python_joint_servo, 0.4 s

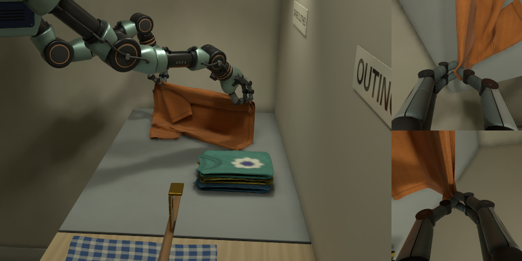R joints 43 -9 43 4 -39 -21, 789 -96 168, 71 21 -67, 61 30 74, 0, tips 0 -7 145, 12 4 146, -12 5 146. L joints 24 -1 86 -4 -90 25, 621 245 168, 35 6 -94, -84 -42 -34, 0, tips 0 9 145, 12 -6 147, -12 -6 147. Torso joints 836. Base. Camera -135 -1508 628, 43 84 -33, 89 -45 2
right.servo_j([0.754, -0.164, 0.751, 0.069, -0.687, -0.374])
right.gripper.move(0.000)
right.move_thumb(0.000, -0.007, 0.145)
right.move_index(0.012, 0.004, 0.146)
right.move_middle(-0.012, 0.005, 0.146)
left.servo_j([0.427, -0.019, 1.505, -0.078, -1.574, 0.437])
left.gripper.move(0.000)
left.move_thumb(0.000, 0.009, 0.145)
left.move_index(0.012, -0.006, 0.147)
left.move_middle(-0.012, -0.006, 0.147)
torso.move(0.836)
base.move(0.000, 0.000, 0.000)

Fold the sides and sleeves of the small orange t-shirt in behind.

right.servo_j([0.743, -0.148, 0.790, 0.089, -0.827, -0.404])
right.move_thumb(0.000, 0.017, 0.130)
right.move_index(0.012, -0.015, 0.136)
right.move_middle(-0.012, -0.015, 0.136)
left.servo_j([0.364, -0.044, 1.561, -0.105, -1.567, 0.437])
left.move_thumb(0.000, -0.017, 0.131)
left.move_index(0.012, 0.014, 0.136)
left.move_middle(-0.012, 0.015, 0.135)
